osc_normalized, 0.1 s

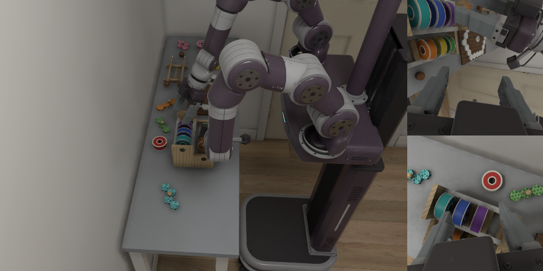R 482 -31 172, 40 26 -88, 51 -86 -2, 68. L 372 63 228, 10 -87 -48, -24 -49 83, 74. Base. Camera 351 891 1106, 4 -66 -75, -100 -6 0

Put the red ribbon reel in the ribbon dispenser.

[0.067, -0.003, 0.004, 0.004, -0.003, 0.122, -0.44, 0.004, -0.111, -0.001, -0.003, 0.006, 0.000, 0.16, 0.000, 0.000, 0.000]
